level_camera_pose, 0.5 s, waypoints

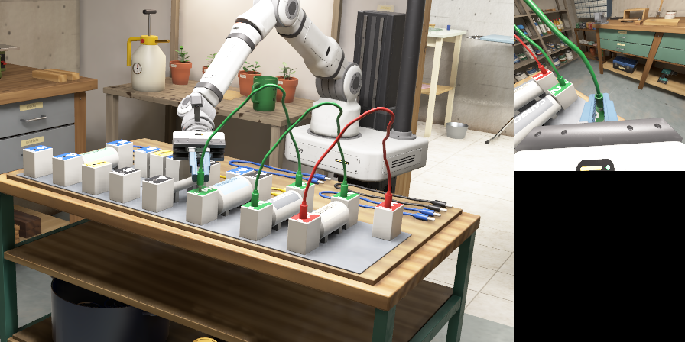R -92 447 1497, 12 40 -91, -99 0 -13, 13. Base. Camera 1424, 2 28 96, 100 -6 0
R477612624512540409401500487013 B500500500

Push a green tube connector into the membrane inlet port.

R477620624512544411401500487000
